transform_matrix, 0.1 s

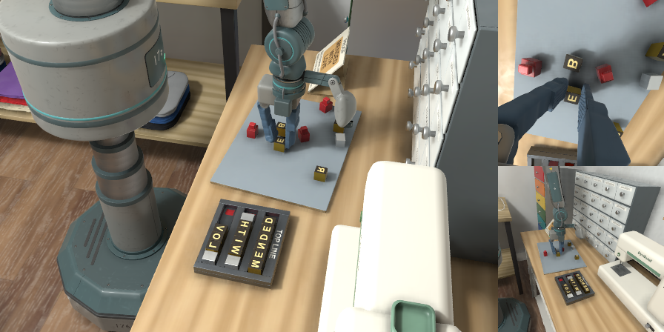R 474 -171 793, 1 0 -100, 97 -25 0, 23. Camera 489 -1059 1581, -8 71 -70, 100 9 -2
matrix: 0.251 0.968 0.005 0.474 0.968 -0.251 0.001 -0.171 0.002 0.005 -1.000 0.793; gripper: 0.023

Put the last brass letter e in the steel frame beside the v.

matrix: 0.251 0.968 0.005 0.474 0.968 -0.251 0.001 -0.170 0.002 0.005 -1.000 0.814; gripper: 0.000
